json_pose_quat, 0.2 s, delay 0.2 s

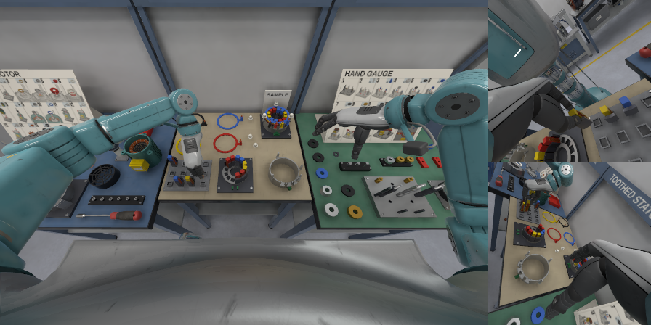R 388 -254 252, 0 0 -100, 71 71 0, 96, tips 15 -12 123, 21 106 124, 4 106 125. L 374 157 121, 0 0 -100, 97 24 0, 2, tips 15 -34 124, 16 -58 125, 6 -44 69. Base. Camera 109 0 613, 51 0 -86, 0 -100 0
{"right": {"position": [0.388, -0.254, 0.252], "rotation": [0.000, 0.382, 0.924, 0.000], "gripper": 0.096, "thumb": [0.015, -0.012, 0.123], "index": [0.021, 0.106, 0.124], "middle": [0.004, 0.106, 0.125]}, "left": {"position": [0.374, 0.157, 0.121], "rotation": [0.000, 0.615, 0.789, 0.003], "gripper": 0.002, "thumb": [0.015, -0.034, 0.124], "index": [0.016, -0.058, 0.125], "middle": [0.006, -0.044, 0.069]}, "base": [0.000, 0.000, 0.000]}

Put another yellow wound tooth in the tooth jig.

{"left": {"position": [0.406, 0.115, 0.142], "rotation": [-0.001, 0.379, 0.925, -0.001], "gripper": 0.000, "thumb": [0.016, -0.045, 0.121], "index": [0.018, -0.047, 0.122], "middle": [0.006, -0.044, 0.065]}}
